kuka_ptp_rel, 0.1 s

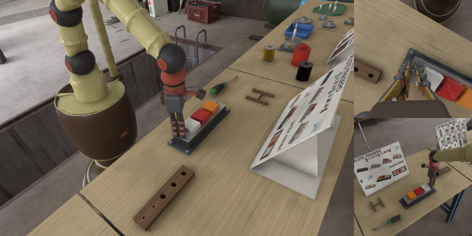R joints 2 12 28 86 0 54 150, 614 -23 65, 1 0 -100, -47 88 0, 13. Torso joints 73. Base. Camera 1005 -461 628, -51 56 -65, 78 62 -8

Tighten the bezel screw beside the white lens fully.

PTP_REL {A1 0.15, A2 -0.02, A3 -0.01, A4 0.00, A5 0.27, A6 -0.04, A7 -11.92}
GRIP(13.4)
